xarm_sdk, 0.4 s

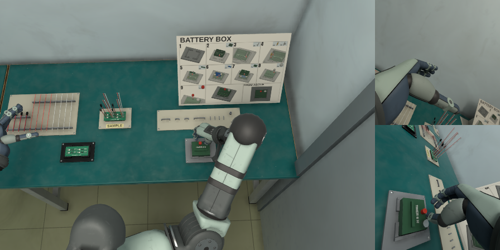R 420 -357 69, 6 9 -99, 85 52 10, 19, tips 12 24 104, 20 55 105, 5 55 105, -8 34 55. L 525 147 388, 29 -95 -9, -95 -28 -13, 81, tips 13 10 103, 18 -89 104, 3 -89 105, -11 -90 102. Base. Camera -4 -146 1279, 38 -14 -92, -33 -94 0
right.set_servo_cartesian([420.1, -356.6, 69.0, 174.3, -2.5, 121.5])
right.set_gripper_position(198)
right.move_thumb(12.2, 23.6, 104.2)
right.move_index(20.3, 54.8, 105.0)
right.move_middle(5.5, 55.0, 104.8)
right.move_ring(-8.1, 33.7, 55.3)
left.set_servo_cartesian([524.8, 147.0, 388.1, -124.5, -80.6, -128.7])
left.set_gripper_position(850)
left.move_thumb(12.6, 10.3, 103.3)
left.move_index(17.8, -89.0, 104.3)
left.move_middle(3.3, -89.5, 105.3)
left.move_ring(-10.6, -90.1, 102.1)
base.move(0.0, 0.0, 0.0)

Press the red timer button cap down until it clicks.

right.set_servo_cartesian([420.5, -359.9, 69.7, 168.1, -1.0, 157.7])
right.set_gripper_position(194)
right.move_thumb(12.2, 23.2, 104.2)
right.move_index(20.3, 54.9, 105.0)
right.move_middle(5.4, 54.4, 104.9)
right.move_ring(-8.1, 33.7, 54.8)
left.set_servo_cartesian([525.6, 147.5, 387.6, -124.0, -80.6, -129.1])
base.move(0.1, -0.1, 0.0)
